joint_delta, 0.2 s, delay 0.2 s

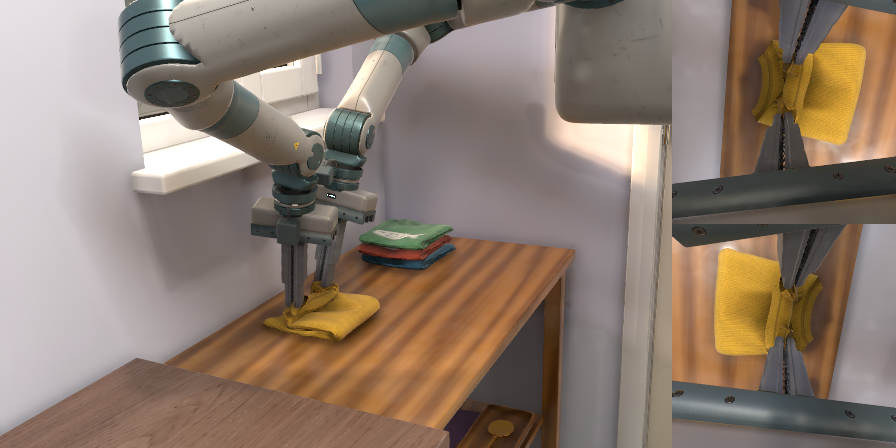R joints 83 20 -123 105 59 -51 10, 552 -42 837, 18 14 -97, 98 -2 17, 4. L joints 79 23 -117 105 -121 55 -160, 552 53 836, 17 -14 -98, -95 -28 -12, 3. Torso joints 828. Base. Camera -99 1024 1285, 48 -83 -27, -87 -49 -5

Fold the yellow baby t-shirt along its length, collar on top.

R490497498483510510485499 L490497498485503490491501 B500500500
